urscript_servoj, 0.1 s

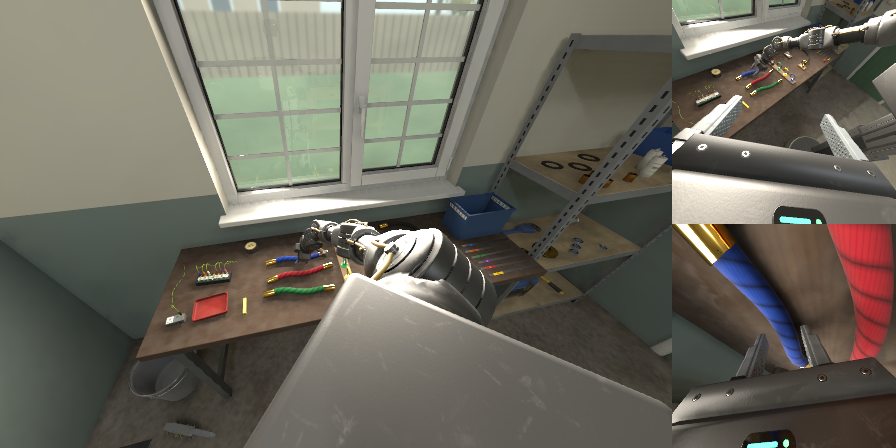R joints 35 42 -35 31 -34 -9 13, 585 -617 31, 51 -7 -86, -43 84 -32, 47. L joints 92 30 -74 85 -58 42 -118, 552 41 543, -23 -84 -49, -97 23 5, 110. Torso joints 889. Camera 90 -76 834, 36 -67 -64, -88 -48 0
servoj([0.6112, 0.7348, -0.6135, 0.5411, -0.5860, -0.1555, 0.2279]) # right
rq_move(147) # right
servoj([1.5986, 0.5316, -1.2992, 1.4764, -1.0191, 0.7397, -2.0576]) # left
rq_move(0) # left
set_torso([0.889])

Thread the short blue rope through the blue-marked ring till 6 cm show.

servoj([0.5814, 0.7522, -0.5776, 0.5010, -0.6050, -0.0567, 0.2331]) # right
